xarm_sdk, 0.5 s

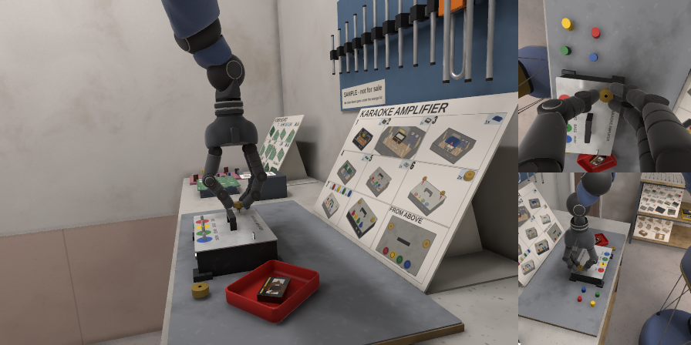R 677 12 91, 0 0 -100, 98 -21 0, 14, tips 0 -20 176, 15 17 178, -15 17 178. Base. Camera 419 -614 252, 45 88 -16, 88 -46 -7
arm.set_servo_cartesian([677.0, 12.0, 91.3, -179.9, 0.0, 77.9])
arm.set_gripper_position(78)
arm.move_thumb(0.0, -19.5, 176.1)
arm.move_index(15.2, 17.0, 177.7)
arm.move_middle(-15.2, 17.0, 177.7)
base.move(0.0, 0.0, 0.0)

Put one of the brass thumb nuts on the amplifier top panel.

arm.set_servo_cartesian([677.1, 12.3, 87.4, -179.9, 0.0, 76.9])
arm.set_gripper_position(0)
arm.move_thumb(0.0, -12.8, 173.9)
arm.move_index(15.2, 11.6, 176.0)
arm.move_middle(-15.2, 11.4, 176.0)
base.move(0.1, 0.1, 0.0)
